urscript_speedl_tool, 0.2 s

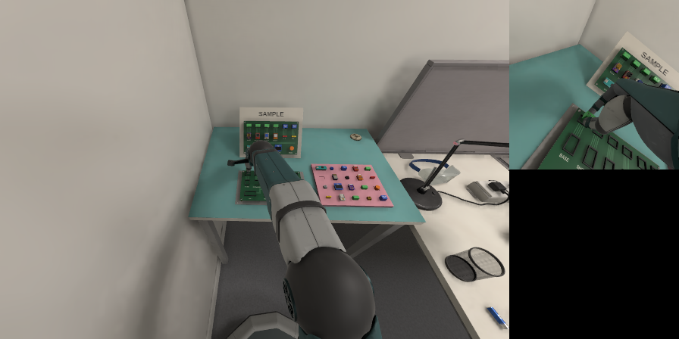R -27 557 480, -15 99 1, 0 -1 100, 1, tips 15 35 124, 16 58 125, 6 44 65. Base. Head 83 49. Camera 605, 0 76 65, 100 0 0

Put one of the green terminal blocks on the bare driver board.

speedl(in_tool([0.000, -0.002, 0.037, -0.13, 0.04, -0.02]), a=5)
rq_move(255)
set_thumb([0.000, 0.000, 0.000])
set_index([0.000, 0.000, 0.000])
set_middle([0.000, 0.000, 0.000])
set_base([0.000, 0.000, 0.00])
set_head([0.00, 0.00])
